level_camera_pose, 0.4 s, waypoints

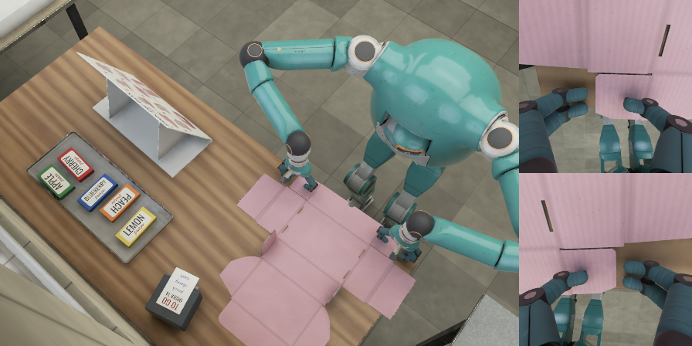R 117 1473 709, 6 100 -5, -77 8 63, 44, tips 0 -31 129, 12 31 131, -12 30 131. L 400 1473 485, -7 100 6, -78 -9 62, 45, tips 0 32 129, 12 -30 130, -12 -30 131. Base. Camera 1479, -1 89 45, 100 1 0
R529868427506600495423508563044t500500500i500500500m500500500 L600868371493600506422491562045t500500500i500500500m500500500 B500500500

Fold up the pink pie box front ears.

R529870427506600495422508562044m500499500 L600870372493600506422491562045m500500499
